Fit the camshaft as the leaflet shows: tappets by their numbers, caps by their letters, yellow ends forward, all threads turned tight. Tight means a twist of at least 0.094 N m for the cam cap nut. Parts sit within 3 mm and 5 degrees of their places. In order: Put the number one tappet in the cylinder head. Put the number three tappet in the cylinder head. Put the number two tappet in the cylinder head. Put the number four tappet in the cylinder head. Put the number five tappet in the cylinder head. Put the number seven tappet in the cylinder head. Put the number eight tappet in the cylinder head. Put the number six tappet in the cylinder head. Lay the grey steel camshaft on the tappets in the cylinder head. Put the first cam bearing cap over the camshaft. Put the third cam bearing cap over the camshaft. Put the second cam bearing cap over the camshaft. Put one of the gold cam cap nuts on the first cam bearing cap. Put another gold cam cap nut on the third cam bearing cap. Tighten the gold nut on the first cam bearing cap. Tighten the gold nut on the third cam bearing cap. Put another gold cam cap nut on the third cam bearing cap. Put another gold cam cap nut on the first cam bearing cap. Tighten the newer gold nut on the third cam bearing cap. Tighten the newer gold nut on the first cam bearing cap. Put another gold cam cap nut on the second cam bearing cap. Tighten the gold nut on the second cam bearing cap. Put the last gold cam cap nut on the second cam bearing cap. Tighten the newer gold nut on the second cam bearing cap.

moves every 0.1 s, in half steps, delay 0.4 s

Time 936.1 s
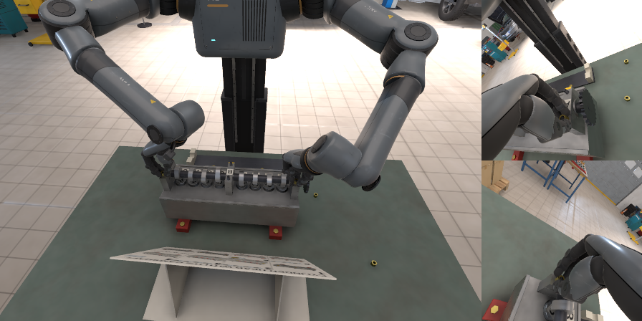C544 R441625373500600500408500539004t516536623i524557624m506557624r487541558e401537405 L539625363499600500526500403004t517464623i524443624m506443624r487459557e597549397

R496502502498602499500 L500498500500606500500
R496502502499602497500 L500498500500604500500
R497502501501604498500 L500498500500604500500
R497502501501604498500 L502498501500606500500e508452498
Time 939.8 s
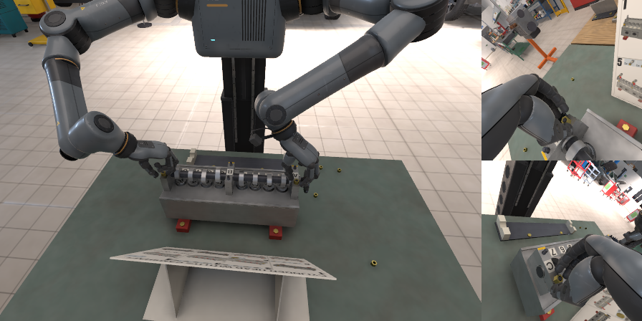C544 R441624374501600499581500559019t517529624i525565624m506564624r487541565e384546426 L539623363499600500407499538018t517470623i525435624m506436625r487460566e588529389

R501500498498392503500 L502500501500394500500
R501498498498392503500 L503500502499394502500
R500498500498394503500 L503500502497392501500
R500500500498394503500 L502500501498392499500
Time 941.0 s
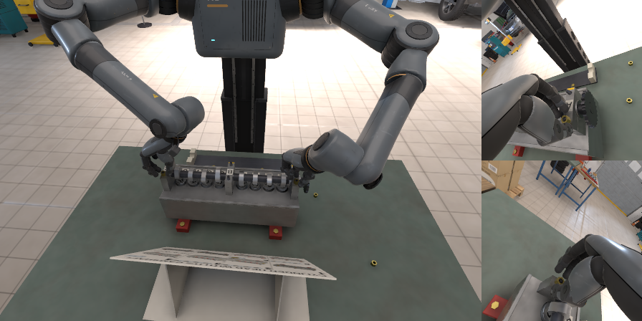C544 R441624373501600500400501508019t517529624i525565624m506564624r487540567e400532406 L539624363501600500550500413018t517470623i525436624m506436625r487460566e601549401

R498502503500408500500 L496502502497404501500
R499502502500418500500 L496502502497414501500
R497502501500434500500e468482546 L498502503497432501500e512456514
R498500499500466500500 L497500501497466501500
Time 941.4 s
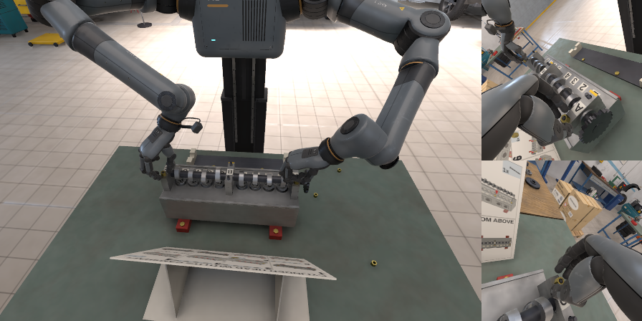C544 R442625373500600500426500433019t517529624i525565624m506564624r487540567e394523412 L540624364501600501597499478018t517470623i525436624m506436625r487460566e614546416

R498500499
L500502500500500500500
L502500501
R500500500500500500500
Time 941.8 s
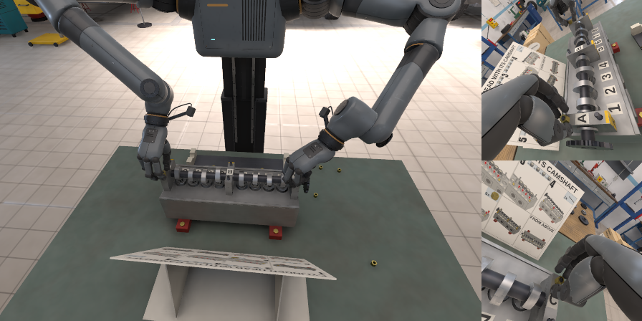C544 R442625374500600500480500402019t517529624i525565624m506564624r487540567e386516422 L540625364500600501591499541018t517470623i525436624m506436625r487460566e620536422

hold
hold
hold
R501500498500514500500t500502500 Lt500499500i500501500m500502500
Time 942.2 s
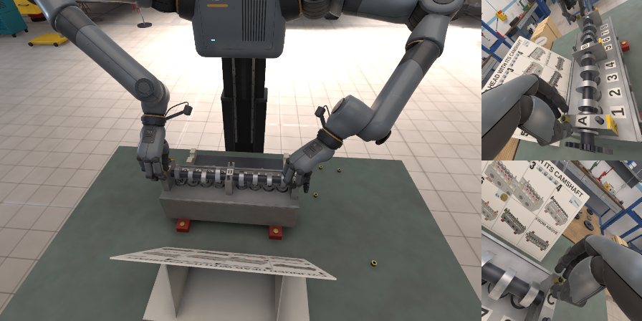C544 R442625374500600500483500401019t517529624i525565624m506564624r487540567e385515423 L539625364500600500589500545018t517470623i525436624m506436625r487460566e620535422

R501500498500526500500t500505500i500496500m500496500 L500502500500502500500t500496500i500504500m500506500
R502500501500520500500 L500502500500504500500i500504500
R502500501500510500500t500505500i500496500 L500500500500504500500t500496500i500505500m500506500
R500500500500506500500t500499500i500496500m500496500 L500500500500506500500t500496500i500505500
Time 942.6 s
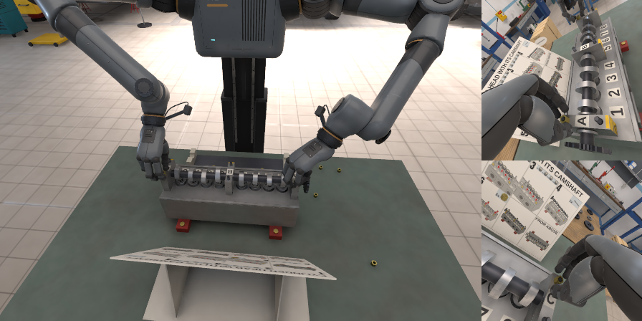C544 R441625374500600500484500401019t517529624i525565624m506564624r487540567e385515423 L539624364500600500590500544018t517470623i525436624m506436625r487460566e620535422

R498500499500506500500i500496501m500496501 L500500500500508500500t500496500
R498500499500512500500t501502499i500501500m500501500 L500500500500514500500t500497499i500501500m500502499
R500500500500526500500t501508498i500499499m500500499r500500499 L500500500500524500500t501492497i500502498m500504497r500500498
R501500498500556500500t501513497i500496498m500497498r500500497 L500500500500554500500t501490496i500503498m500505497r500500497
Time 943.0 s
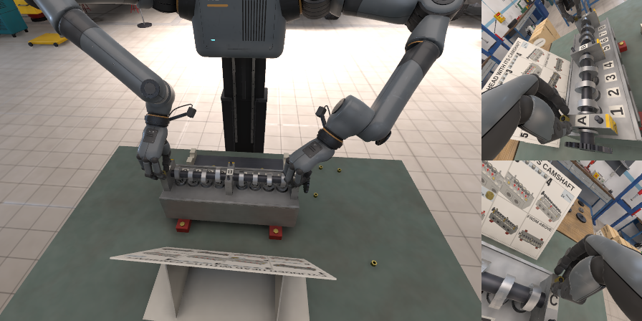C544 R442625374500600500470500405011t516533624i525561624m506560624r487540567e387517421 L539625364500600500591500542009t517467624i525440625m506442625r487460566e620535422

R499500497500586500500t501514496i500495498m500495498 L501500498500584500500
R499500495500600500500r500500497 L501500498502598501500t500493497r500500497
R499502495500602500500i500495498r500500497 L498498499500602500500t500492498i500504499m500505498r500500497
R496500495501602498500t503512497m500498499r500500497 L498498499500602500500
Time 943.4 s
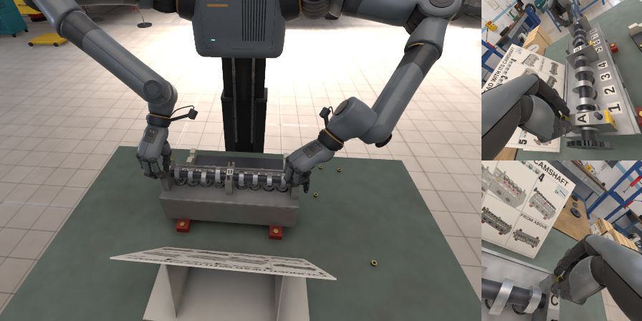C544 R441625374500600500459500409009t517533623i525559624m506559624r487540567e388519419 L539625364500600500595500532006t517465623i525442625m506444625r487460566e619537422

R495500497501604498500i500496499r500500497 L500498500501602498500r500500497
R495500497500604500500r500500497e527538481 L500498500499602497500t500490497m500505498
R495500497500602500500 L500498500499600497500
R497502498500602500500m500497499r500501497 L500498500501600498500i500504499m500506498r500499498
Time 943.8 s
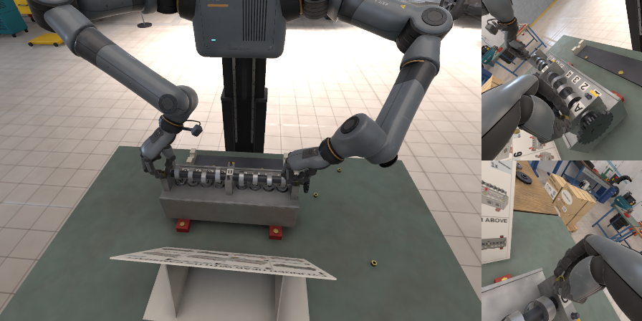C544 R442625374500600500406500465005t515536623i524557624m506557623r487541562e397530408 L540625364500600500589500455005t517464623i524442624m506444624r487460561e609547409

R494502499500604500500 L498498499501600498500
R494500499498604499500 L498498499499600497500
R495500501498604499500r500501499 L500498500498600499500t501490497m500506497r500499499
R495502501501602498500 L500498500500600500500
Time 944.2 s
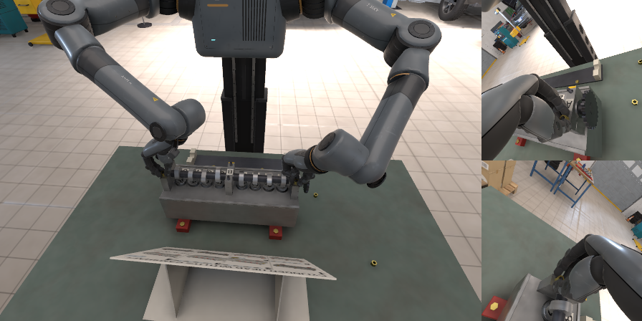C544 R442625373500600500405500532005t516536623i524558624m506557623r487541559e401537405 L540625364499600500541500409004t517464623i524442624m506444624r487460559e599548400

R495502501501602498500 L500498500501600498500
R496500502498604499500 L500498500500600500500
R496500502498604499500 L500498500500600500500e491458488
R498500503501604498500 L500496500500600500500
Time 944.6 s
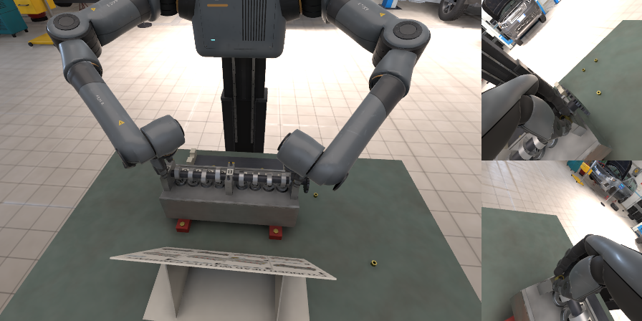C544 R441625373500600500464500593004t517537623i525558624m506557624r487542557e399546409 L539625363500600500457500410004t517464623i524443624m506444625r487458557e587545390

R498500503501604498500 L500496500500600500500
R499500502498602499500 L502498501500598500500
R499500502498602499500 L502498501500598500500
R501500503499604497500e451480578 L502496501500600500500
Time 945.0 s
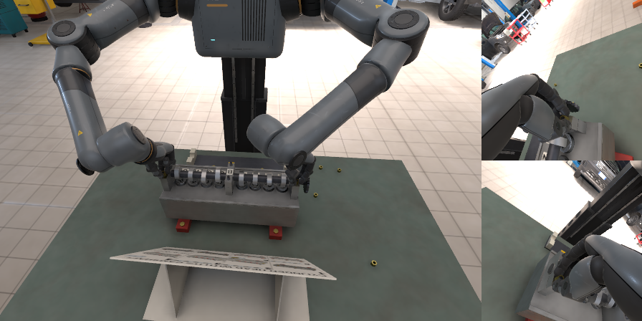C544 R441625374500600500540500592004t517537623i525558624m506557624r486542556e391549419 L539625363500600500406500465004t517464623i524443624m506444625r487458557e584537387

R502500501499604497500i499494498m500495498r500501500 L501498503500592500500
R502500501498604499500 L501498503500556500500
R502498501498600499500 L502496501500520500500
R501498498499586497500 L500498500
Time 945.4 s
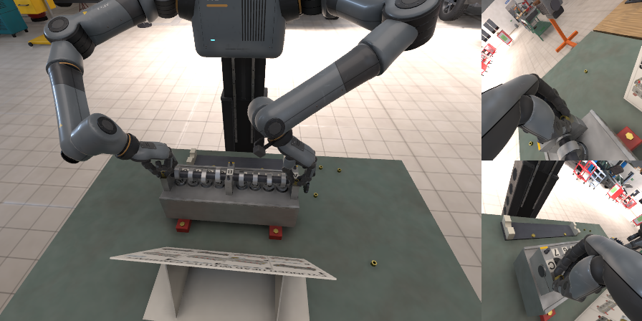C544 R441625374499600500588500547004t517537623i525559624m506557624r486542556e383549430 L538625363500600500405500531004t517465623i524443624m506445624r487458557e586531388

R501500498499572497500e489454519
R501498498498562499500e496440495
R501498498498542499500
Rt500511496
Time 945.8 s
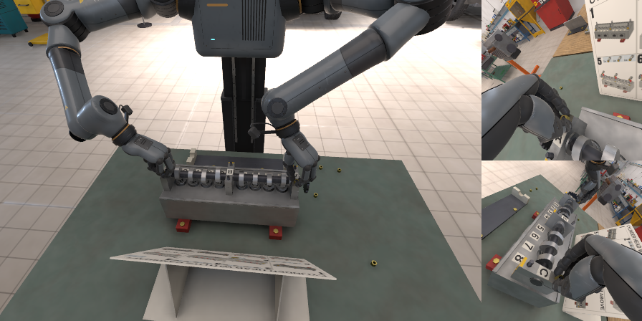C544 R441626375499600500593501464004t518537623i525559624m506557624r486543556e374540447 L538625364500600500428500570004t518464623i524442624m506445624r487458557e591525390

hold
Lt499490496m500504498r500499499
Rt500509497i500495499m500497499 Lt499491497m500503498
Rt500504499i500498500m500499500 L503498499500498500500t499496499i500502499m500501499r500499500
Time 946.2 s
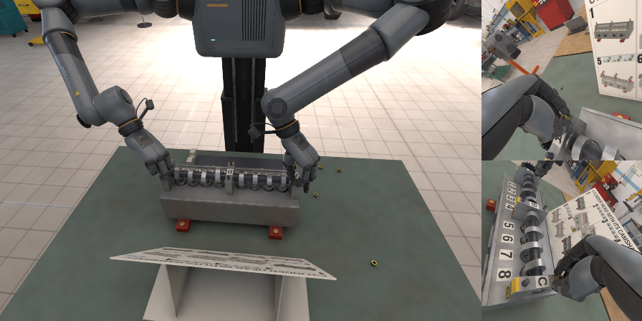C544 R441626375500600500573500432004t518537623i525558624m506556623r486543556e374532446 L538625364500600500428500569004t518464623i524442624m506445624r487458557e591525390

R501498498500498500500t500499500i500501500m500501500 L503496499500496500500t500501500i500499500m500499500r500501501
R501496498500494500500t500499500 L500496500500494500500
R501496498500488500500t500499500i500502500m500502500 L500496500500490500500t500501500i500498500m500498500
R498498499502466501500t500499500i500502500m500503500 L500496500500468500500t500502500i500498500m500498500
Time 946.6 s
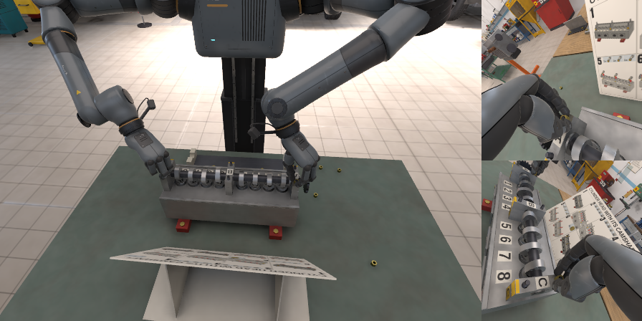C544 R441626375500600500573500431004t517537623i525558625m506556624r486543556e374531446 L538625364500600500428500569004t518464623i524442624m506445624r486457556e591525391

R498500499502442501500t500496500i500505500m500505500 L500498500500444500500t500504500i500495500m500495500
R497500501500426500500t500494500m500505500r500498504 L499500497500430500500t500505500m500493500r500501504
R498498499500412500500t500496500i500502500r500499505 L499502497500416500500t500503500r500502506
R499498497499400502500m500502501r500499505 L501504498500404500500r500502506
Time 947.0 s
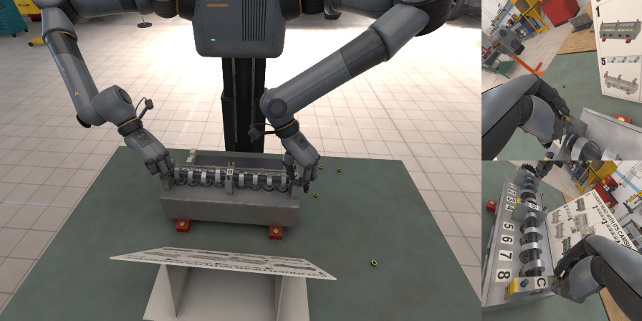C544 R441625374500600500581500441009t517534624i525561625m506559624r486543556e374534446 L539624364500600500419500559009t518467624i525440624m506442624r487458557e590526390

R499498497499394502500r500499505 L503504499500400500500t499500500r500500505
R501500498501392503500r500499505 L503504499500406500500r500500504
R501500498501394503500r500499504 L503502499500442500500
R500500500500394504500 L503500499500480500500
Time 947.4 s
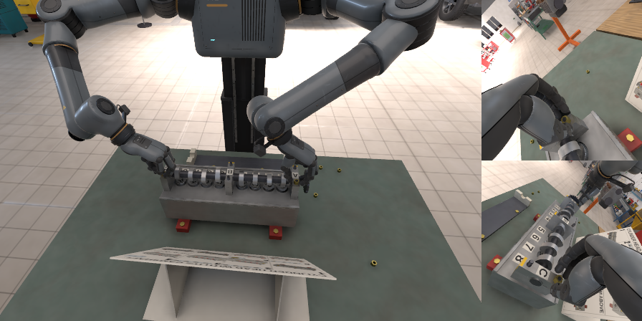C544 R441624374501600500600499493018t517529624i525565625m506563624r487542560e376540442 L538624364500600500400500509018t517471624i525436624m506436624r487460562e586532388

R498500499500394504500
R498500499500394504500
R499500497498392503500
R501500498498392503500
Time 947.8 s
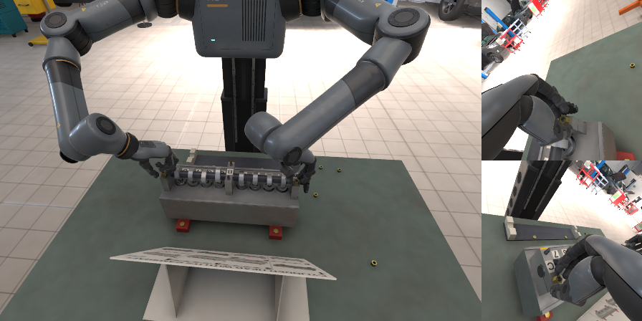C544 R441624374501600500574499567018t517529624i525564625m506564625r487541566e384546426 L539624363500600500411500455019t517471624i525436624m506436624r487460566e584540388

R501500498500394504500
R501500498500394504500
R500500500498392503500
R500500500498392503500
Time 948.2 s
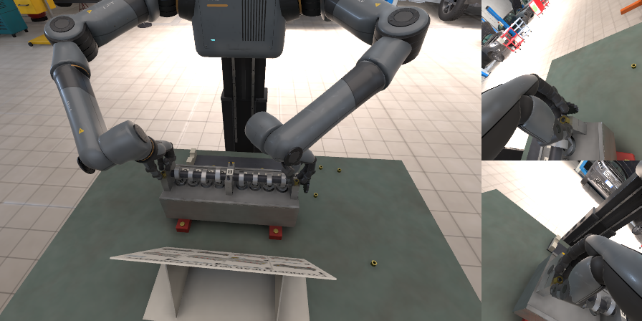C544 R441624374502600500503500600018t517529624i525564625m506564625r487540566e395546413 L539624363500600500411500455019t517471624i525436624m506436624r487460566e584540388

R500500500499394502500
R501500498499394502500
R503500499499394502500
R502498501499396502500
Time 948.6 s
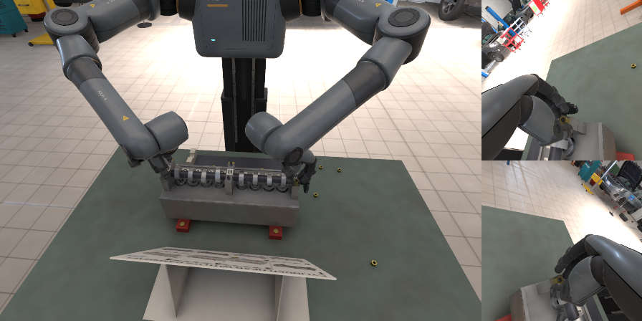C544 R441624373500600500422500563018t517529624i525564625m506564625r487540566e401539406 L539624363500600500411500455019t517471624i525436624m506436624r487460566e584540388

R501500503500396500500
R501500503500396500500e470450527
R501502503499396502500
R501502503499394502500
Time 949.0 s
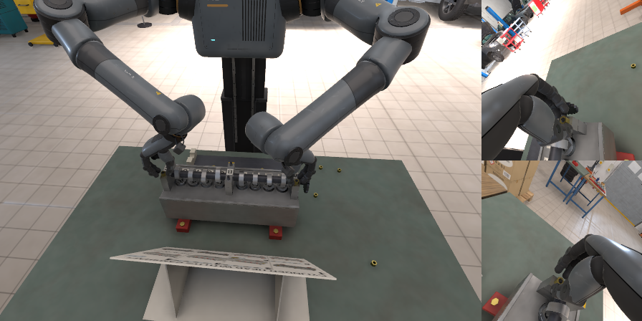C544 R441624373500600500400500497018t517529624i525564625m506564625r487540566e400533406 L539624363500600500411500455019t517471624i525436624m506436624r487460566e584540388

R501502503500394500500
R499502502500404500500
R497500501498440499500e472486544
R498500499
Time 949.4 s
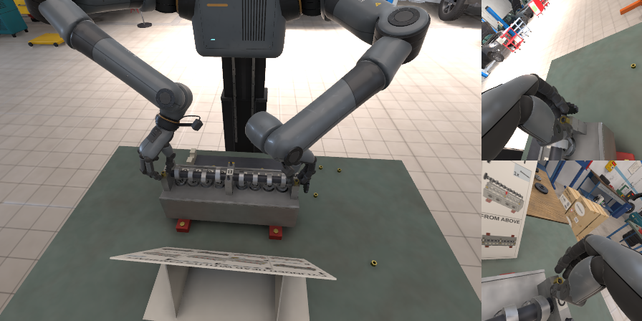C544 R442625373500600500433500426018t517529624i525564625m506564625r487540566e394523412 L539624363500600500411500455019t517471624i525436624m506436624r487460566e584539388

L500500500
hold
R500500500
R499500502500500500500
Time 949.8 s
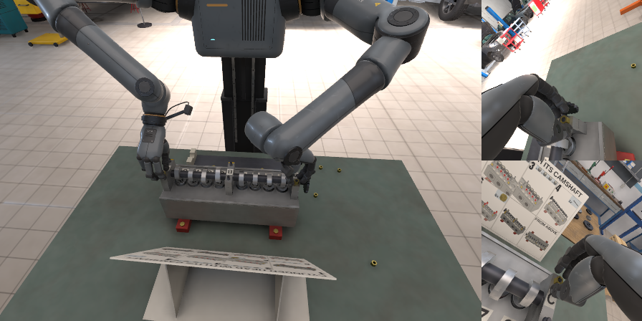C544 R441625374500600499484499401018t517529624i525564625m506564625r487540566e385516423 L539624363500600500411500455019t517471624i525436624m506436624r487460566e584540388

Lt500495500i500504500m500505500
L499500502500502500500
L500500500500504500500t500495500i500504500m500505500
L501500498500504500500t500495500i500505500m500505500
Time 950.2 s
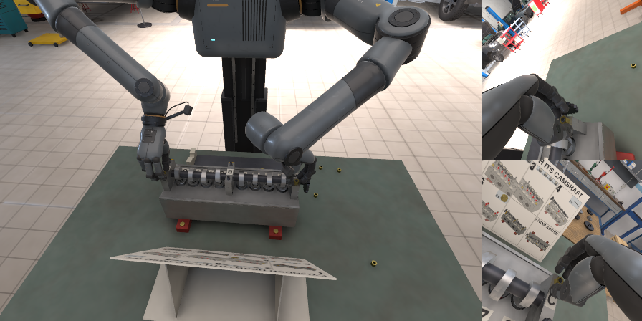C544 R442625374500600500484500401018t517529624i525564625m506564625r487540566e385516424 L539624363500600500411500455019t517471624i525436624m506436624r487460566e584540388

L500500500500504500500t500495500m500505500
L500500500500506500500t501500500i500505500m500499500
L500500500500510500500t501494498i500502499m500502499
L502500501500516500500t502483494i499507497m500508496r500499498
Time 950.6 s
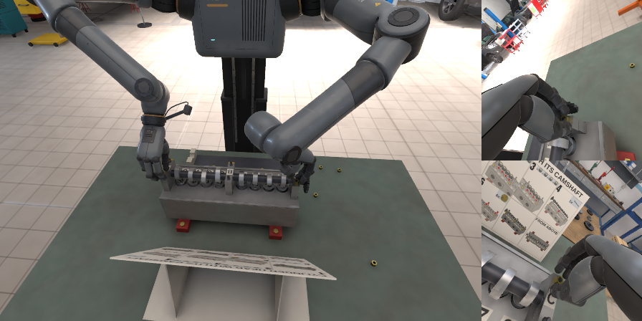C544 R441625374500600500484500401018t517529624i525564625m506564625r487540566e385516424 L539624363500600500410500457009t517466624i525440625m506441624r487460566e584539388

L500500500500536500500t502477491i499509496m500511495r500500497
L499500502500562500500
Rt499500500 L501500503500578500500t502480492r500500497
L502500501500584500500t502479492i499510496r500500497
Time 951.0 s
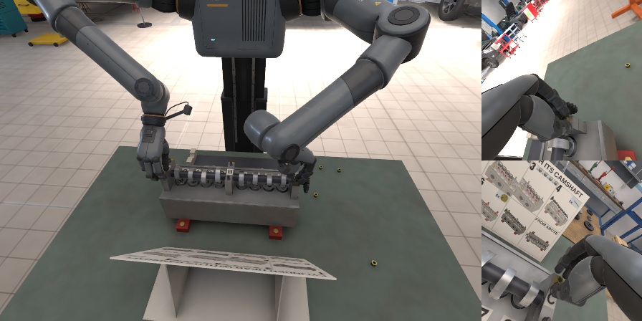C544 R441625374500600500484500401018t517529624i525564625m506564625r487540566e385516424 L539624363500600500407500463006t517465624i524443625m506442625r487460566e584539387

L502500501500584500500t502476490i499511496m500511495r500500497
L502500501500584500500t502474488i499513495m500512494r500500497
L502500501502584501500t502473487i499514494
L502500501502584501500r500499497
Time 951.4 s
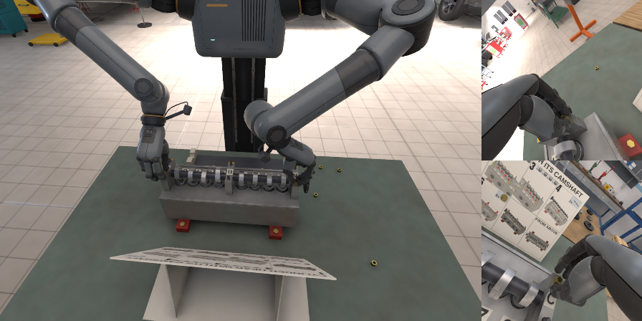C544 R441625374500600500484500401018t517529624i525564625m506564625r487540566e385516424 L538624363500600500401500511003t517463623i524443624m506444624r487460563e585535387

L502500501500564500500t499474488
L500500500500530500500i499517493m500509495
Lt499477490i499516494r500499499
Li499513495m500504498
